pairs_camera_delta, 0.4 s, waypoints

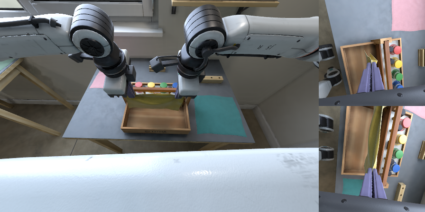R 77 -45 431, 0 31 95, 2 -95 31, 2. L -114 -48 433, 0 31 95, 1 -95 31, 2. Base. Head -2 58. Camera 541, 0 -53 -85

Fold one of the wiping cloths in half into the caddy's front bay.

R: position x=+1 y=+0 z=+0 grip=+1 | L: rotation rx=+0.0 ry=+0.0 rz=+0.0 grip=+2 | base forward=+0 left=+0 turn_left=+0.0
